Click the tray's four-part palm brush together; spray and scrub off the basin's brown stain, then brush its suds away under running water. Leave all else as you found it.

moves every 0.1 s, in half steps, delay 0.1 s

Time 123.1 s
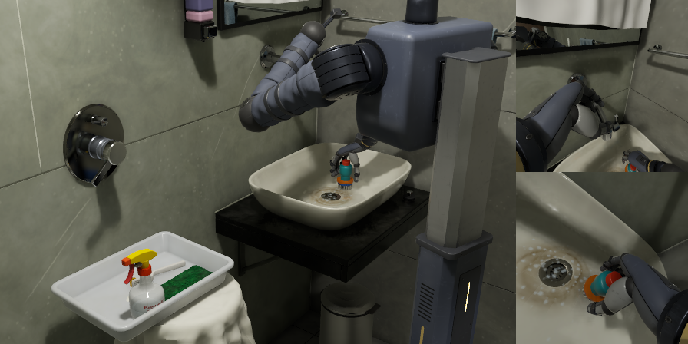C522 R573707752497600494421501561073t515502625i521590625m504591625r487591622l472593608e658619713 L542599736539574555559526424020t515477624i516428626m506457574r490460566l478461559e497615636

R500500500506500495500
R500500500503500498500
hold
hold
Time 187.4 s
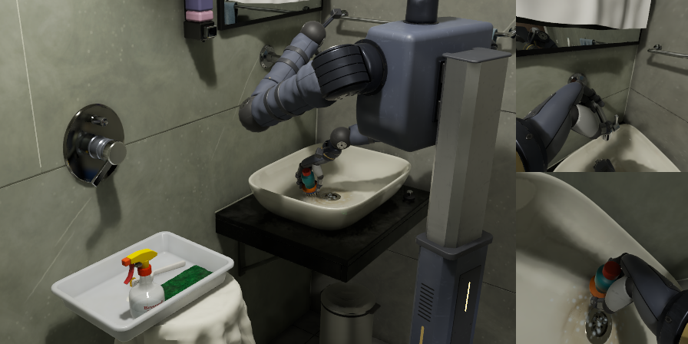C522 R541709732500600500421499561047t514516624i521578625m504578625r487572621l473575609e636636702 L542599736539574555559526424020t515477624i516428626m506457574r490460566l478461559e497615636

R533506434
R548504443r501500500
R559504452
R569506469
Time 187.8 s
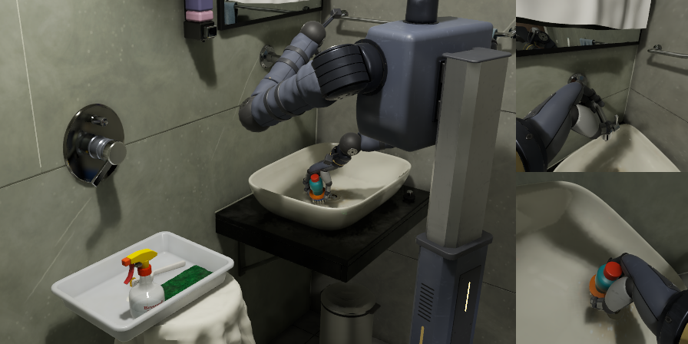C522 R548709717499600500421499561047t515516624i521579625m504578625r488572621l473575609e644639697 L542599736539574555559526424020t515477624i516428626m506457574r490460566l478461559e497615636

R573504484r500498500
R574504500
R575504515e560470508
R570504531t500522496r500501500e552464514
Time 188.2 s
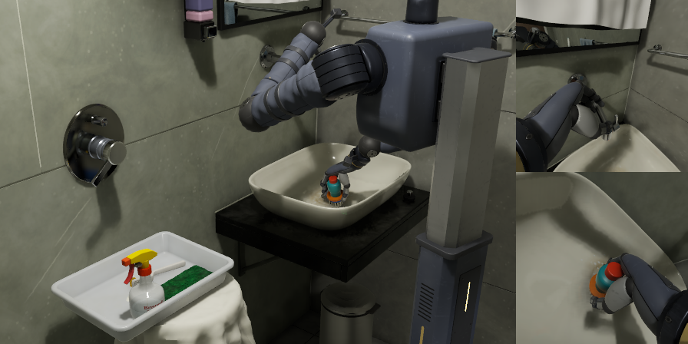C522 R563709715499600500421499561047t516516624i521579625m504578625r488571621l473575609e658637696 L542599736539574555559526424020t515477624i516428626m506457574r490460566l478461559e497615636

R563504543e543464515
R553502553
R543502563t499522496r500498500
R531502569
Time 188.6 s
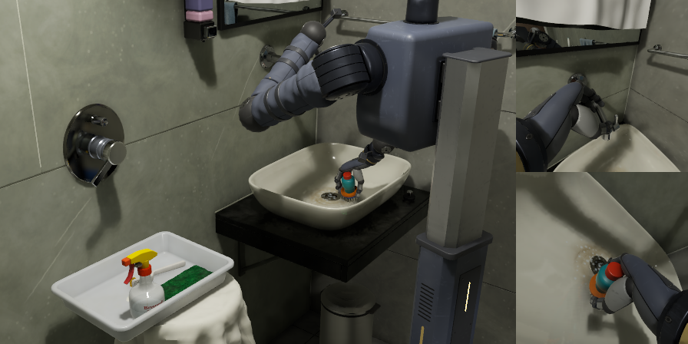C522 R574709725499600500421500561047t515516624i521578625m504578625r488572621l473575609e667630699 L542599736539574555559526424020t515477624i516428626m506457574r490460566l478461559e497615636

R517502571
R500502572r501500500
R487502571
R475502560
